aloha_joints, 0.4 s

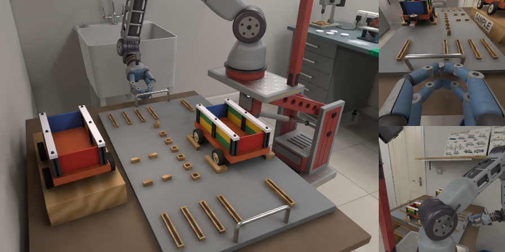R joints 44 52 112 49 70 -76, 674 -131 50, 13 85 -50, 99 -15 0, 5, tips 18 -10 145, 18 11 145, -18 5 143, -18 -4 143. Torso joints 416. Base. Camera 1171 926 546, -49 -73 -48, -83 55 1
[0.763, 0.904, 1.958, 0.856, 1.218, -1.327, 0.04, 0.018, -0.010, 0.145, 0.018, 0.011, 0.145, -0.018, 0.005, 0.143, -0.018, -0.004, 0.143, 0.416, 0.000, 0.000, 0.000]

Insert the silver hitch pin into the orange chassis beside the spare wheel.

[0.731, 0.746, 2.043, 0.831, 1.276, -1.276, 0.00, 0.018, 0.012, 0.133, 0.018, -0.021, 0.126, -0.018, -0.021, 0.126, -0.018, 0.022, 0.126, 0.416, 0.000, 0.000, 0.000]
